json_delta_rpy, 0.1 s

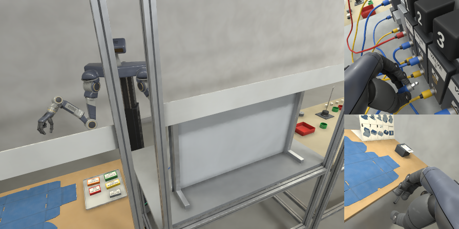R 411 -452 1102, 32 8 -94, 78 -60 21, 28, tips 15 25 124, 24 68 125, 6 68 125, -10 40 66, -21 39 59. L 419 752 970, 34 16 -93, 44 -90 0, 9, tips 15 -34 124, 23 -58 125, 7 -58 125, -11 -43 56, -22 -42 51. Base. Camera 1693 519 1917, -88 -6 -48, -5 100 -5

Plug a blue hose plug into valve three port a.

{"left": {"position": {"x": 8.5, "y": 1.5, "z": 0.8}, "grip": 0.00, "thumb": {"thumb_x": -0.2, "thumb_y": 1.6, "thumb_z": 1.5}}}
